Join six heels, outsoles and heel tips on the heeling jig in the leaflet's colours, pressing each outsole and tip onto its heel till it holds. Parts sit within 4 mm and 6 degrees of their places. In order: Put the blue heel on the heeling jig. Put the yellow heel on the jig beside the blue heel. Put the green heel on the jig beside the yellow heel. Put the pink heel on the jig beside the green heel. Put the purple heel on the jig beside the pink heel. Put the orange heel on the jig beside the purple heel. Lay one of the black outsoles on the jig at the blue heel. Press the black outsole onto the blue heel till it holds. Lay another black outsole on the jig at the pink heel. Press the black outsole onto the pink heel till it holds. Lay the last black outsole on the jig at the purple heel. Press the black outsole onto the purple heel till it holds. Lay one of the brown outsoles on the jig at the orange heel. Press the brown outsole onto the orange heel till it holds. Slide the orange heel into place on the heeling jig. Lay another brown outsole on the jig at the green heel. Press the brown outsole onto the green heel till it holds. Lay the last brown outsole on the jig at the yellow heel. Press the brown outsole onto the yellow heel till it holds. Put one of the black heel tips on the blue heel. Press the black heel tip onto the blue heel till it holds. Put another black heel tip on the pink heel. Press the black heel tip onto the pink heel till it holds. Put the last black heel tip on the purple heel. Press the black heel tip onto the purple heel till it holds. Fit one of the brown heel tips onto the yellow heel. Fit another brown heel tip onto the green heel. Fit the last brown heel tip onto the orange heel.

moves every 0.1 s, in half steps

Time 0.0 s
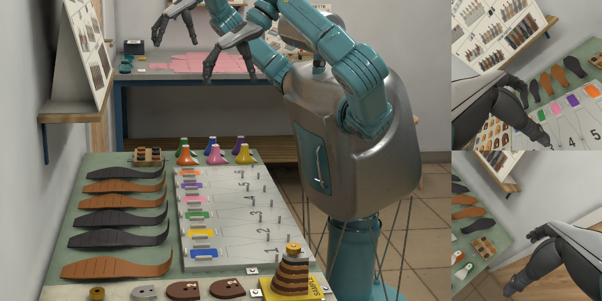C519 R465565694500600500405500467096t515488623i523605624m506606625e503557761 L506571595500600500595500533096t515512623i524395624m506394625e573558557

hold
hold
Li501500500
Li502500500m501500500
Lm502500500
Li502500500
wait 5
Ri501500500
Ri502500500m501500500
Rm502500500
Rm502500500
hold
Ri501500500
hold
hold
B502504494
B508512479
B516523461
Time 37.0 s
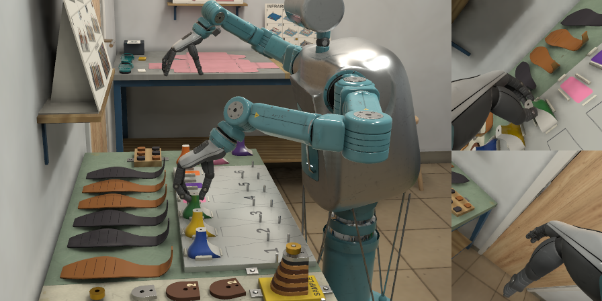C519 R467597743500600500401500488096t515488623i524605624m506606625e540579791 L486633563499600499599501512014t516468624i524439625m507439625e572585526

hold
hold
L500500500500504500500
L500500500500506500500
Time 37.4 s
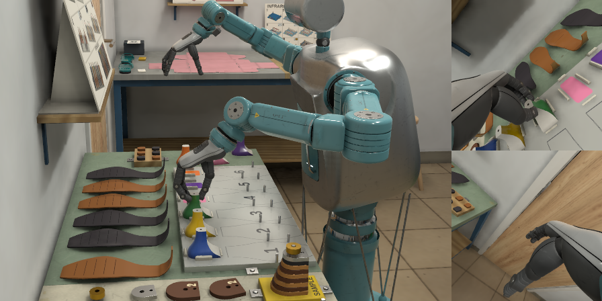C519 R467597743500600500401500488096t515488623i524605624m506606625e540579791 L486633563499600499599501511014t516468624i524438625m506439625e573585526

hold
L500500500500502500500
hold
hold
L500500500500504500500
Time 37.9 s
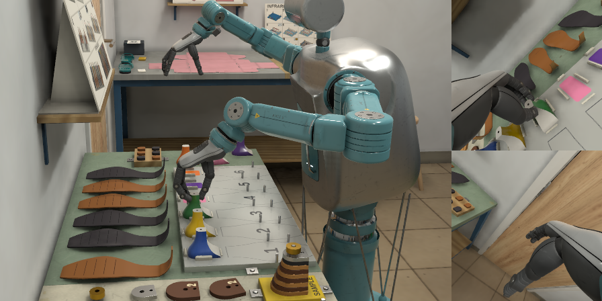C519 R467597743500600500401500488096t515488623i524605624m506606625e540579791 L486633563499600499600501509014t517468624i524438625m506439625e573585526

L500500500500508500500
hold
Lt499490497m500504498
L500500500500502500500
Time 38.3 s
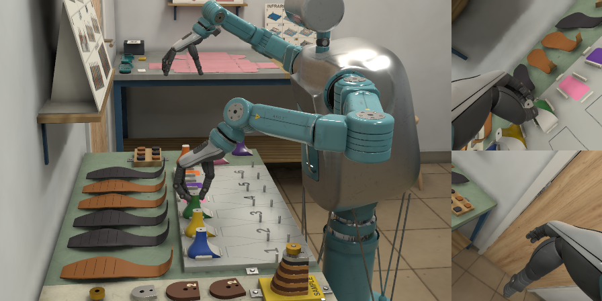C519 R467597743500600500401500488096t515488623i524605624m506606625e540579791 L486633563499600499600501505014t517468624i524438625m506439625e573585526

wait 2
Lt500493498i499504499m500504499
Lt500498500i500501500m500501500
Lt500501500i500499500m500499500
Lt500501500i500499500m500499500
Lt500502500i500498500m500498500
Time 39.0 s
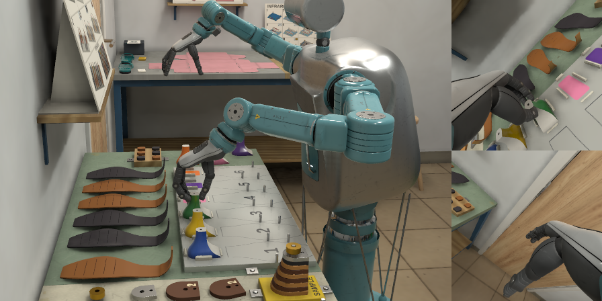C519 R467597743500600500401500488096t515488623i524605624m506606625e540579791 L486633563499600499600501504017t516469624i524437626m506437625e573585526

Lt500502500i500497500m500497500
Lt500506500i500494500m500494500
Lt500507500i500493500m500493500
Lm500494500
